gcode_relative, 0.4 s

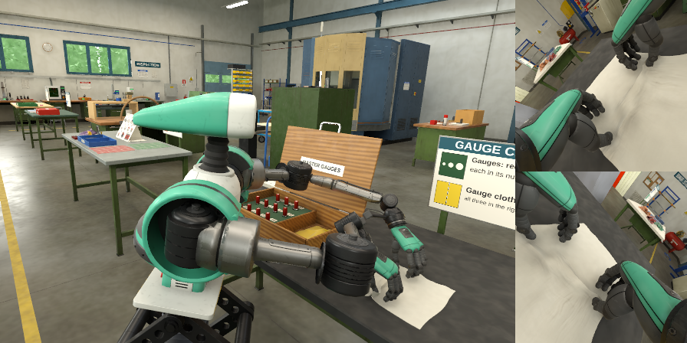R 524 63 15, 3 0 -100, 91 -41 3, 20, tips 15 31 123, 21 64 125, 4 66 125, -12 60 122, -28 62 109. L 631 185 17, 3 -8 -100, -36 93 -8, 40, tips 15 -19 124, 21 -74 125, 4 -75 125, -13 -75 122, -28 -77 109. Base. Camera 193 -772 573, -4 97 -25, 100 5 3

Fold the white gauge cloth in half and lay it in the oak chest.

T1 G91 G1 X-0.1 Y-0.5 Z0.5 A0.0 B0.0 C0.0 S22.4
T1 M100 (ring) 0.0 -0.9 0.0
T2 G91 G1 X2.1 Y-2.4 Z-0.3 A-0.2 B0.1 C0.1 S40.1
T2 M100 (thumb) -0.6 -1.1 -0.2
